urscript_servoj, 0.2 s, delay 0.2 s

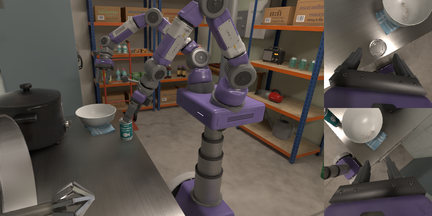R joints 11 36 -21 81 29 57 77, 540 -324 169, 26 42 -87, 85 -53 0, 46. L joints -20 33 -14 121 21 6 128, 475 63 115, 37 -28 -88, -60 -80 0, 86. Torso joints 313. Camera 679 911 480, -35 -86 -36, -93 37 2
servoj([0.1882, 0.6272, -0.3724, 1.4115, 0.5148, 0.9975, 1.3515]) # right
rq_move(131) # right
servoj([-0.3482, 0.5733, -0.2466, 2.1203, 0.3730, 0.0972, 2.2253]) # left
rq_move(20) # left
set_torso([0.313])

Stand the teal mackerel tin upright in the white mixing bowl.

servoj([0.1884, 0.6291, -0.3727, 1.4086, 0.5144, 0.9991, 1.3527]) # right
servoj([-0.3105, 0.6297, -0.2087, 2.0881, 0.3796, 0.0678, 2.2125]) # left
